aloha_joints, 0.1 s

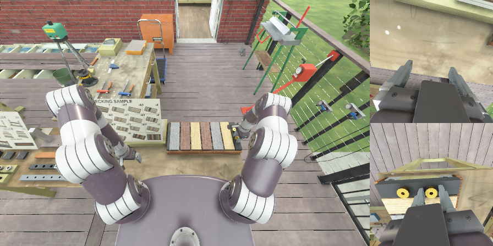R joints 23 48 33 75 0 24 58, 452 -356 81, 0 0 -100, -99 -15 0, 37. L joints 30 30 36 118 -3 -4 -26, 284 314 115, 1 0 -100, 1 -100 0, 94. Torso joints 857. Base. Head 0 55. Camera 15 0 882, 57 0 -82, 0 -100 0
[0.517, 0.523, 0.625, 2.063, -0.054, -0.078, -0.457, 1.00, 0.405, 0.840, 0.568, 1.306, 0.003, 0.424, 1.014, 0.39, 0.857, 0.000, 0.000, 0.000, 0.000, 0.958]

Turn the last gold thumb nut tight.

[0.517, 0.523, 0.625, 2.063, -0.055, -0.078, -0.456, 1.00, 0.405, 0.843, 0.568, 1.303, 0.003, 0.425, 0.533, 0.39, 0.857, 0.000, 0.000, 0.000, -0.001, 0.958]
